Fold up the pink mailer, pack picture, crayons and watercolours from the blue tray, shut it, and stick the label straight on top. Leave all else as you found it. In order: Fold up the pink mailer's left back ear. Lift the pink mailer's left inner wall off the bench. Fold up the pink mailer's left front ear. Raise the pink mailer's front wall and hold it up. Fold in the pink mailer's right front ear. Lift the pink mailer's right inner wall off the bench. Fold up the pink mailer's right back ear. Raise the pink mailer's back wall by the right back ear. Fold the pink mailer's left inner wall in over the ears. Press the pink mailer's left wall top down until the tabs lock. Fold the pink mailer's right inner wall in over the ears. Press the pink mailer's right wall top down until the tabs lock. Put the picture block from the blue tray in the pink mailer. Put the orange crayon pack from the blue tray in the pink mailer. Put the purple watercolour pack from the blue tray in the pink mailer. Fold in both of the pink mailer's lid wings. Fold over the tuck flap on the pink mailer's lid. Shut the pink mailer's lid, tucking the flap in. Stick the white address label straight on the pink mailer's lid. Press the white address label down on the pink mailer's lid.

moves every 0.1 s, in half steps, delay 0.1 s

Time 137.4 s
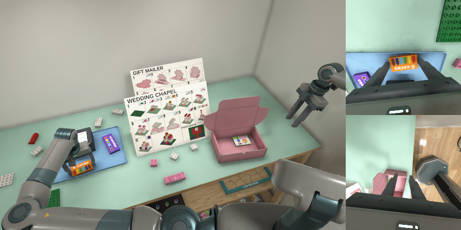C545 R632700437474597495518500402041e695635368 L389748403493599512412500452094e399673311

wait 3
L506490500
L529458503
L559426508502502499500
L602424513502504499500
L634446517500506500500
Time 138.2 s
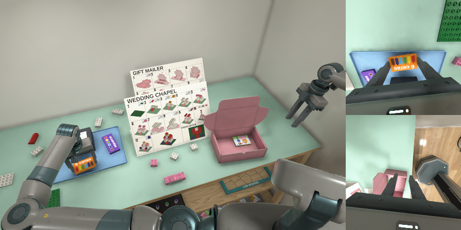C545 R631700437475597495518500402041e695635368 L395740405493599512412500452094e399672311

L655470520497508499500
L662480521499508498500
L666484522499508498500
L668484521499508498500
L668484521499508498500
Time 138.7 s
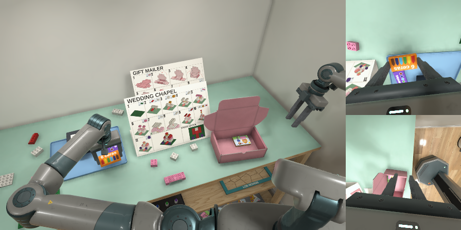C545 R632700437475597495518500402041e695635368 L428734409493599513410499457094e400668320

L666484522499508498500e528454607
L666484522499508498500e537448619
L666484522499508498500e546444626
L666484522499508498500e557446630
L666484522501508497500e571444633
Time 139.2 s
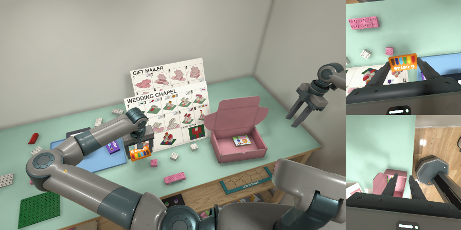C545 R632700437475597495518500402041e695635368 L463731415494599512408499462094e406658343

L666484522501508497500e582448633
L665484520501508497500e597450634
L666484522499508498500e607456632
L666484522499508498500e617458625
L666484522499508498500
